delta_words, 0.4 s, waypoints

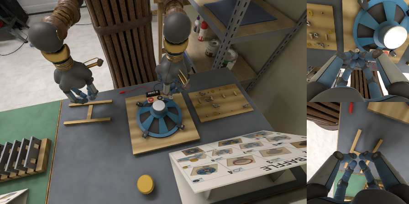R -313 518 387, 0 100 0, -30 0 -95, 17, tips 0 -18 179, 18 0 179, 0 18 178, -18 0 179. L 59 521 414, 0 100 0, -45 0 -89, 13, tips 0 16 176, 12 0 177, 0 -17 176, -11 0 177. Base. Camera 621, -3 83 56, 100 4 0

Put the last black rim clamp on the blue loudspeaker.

R right 0 tipaway 0t500500500i500500500m500500500r500500500 L right 1 down 11 tipaway 0 close 13t500498498i492499495m500507496r508499495 B500500500
